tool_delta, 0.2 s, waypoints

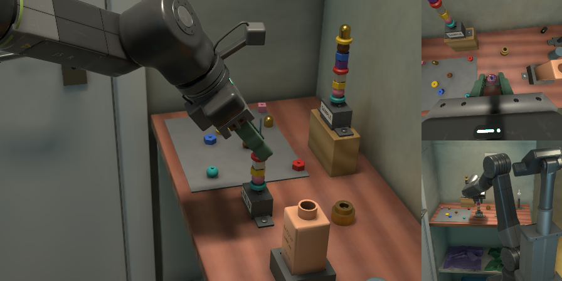R 67 496 818, 56 82 14, 24 1 -97, 31. Camera 1468, 0 51 86, 100 0 0

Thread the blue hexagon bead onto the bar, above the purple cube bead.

R486475476501500499500
